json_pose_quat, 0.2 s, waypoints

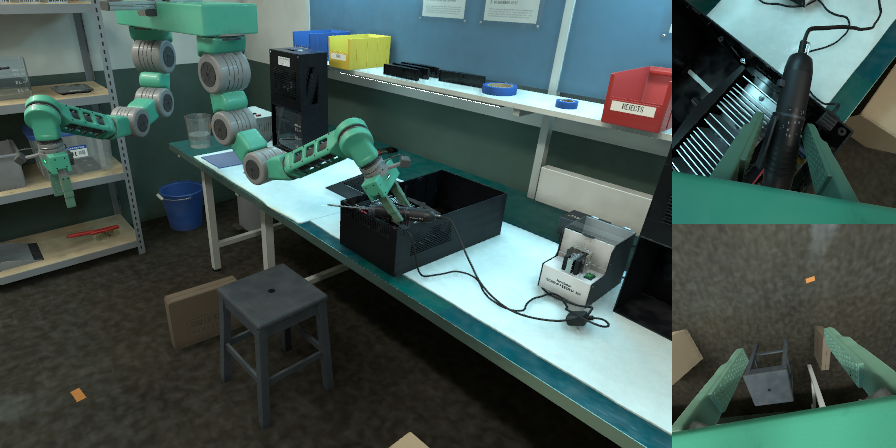R 470 77 898, 0 0 -100, 0 -100 0, 104. L -137 838 917, -39 40 -83, 90 35 -25, 51. Base. Camera 799 1557 1454, -62 -65 -44, -72 69 1
{"right": {"position": [0.470, 0.077, 0.898], "rotation": [0.000, 1.000, 0.000, 0.000], "gripper": 0.104}, "left": {"position": [-0.137, 0.838, 0.917], "rotation": [0.288, -0.567, -0.770, -0.050], "gripper": 0.051}, "base": [0.000, 0.000, 0.000]}

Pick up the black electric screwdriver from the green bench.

{"right": {"position": [0.470, 0.078, 0.898]}, "left": {"position": [-0.139, 0.838, 0.916], "rotation": [0.310, -0.573, -0.759, -0.003]}}
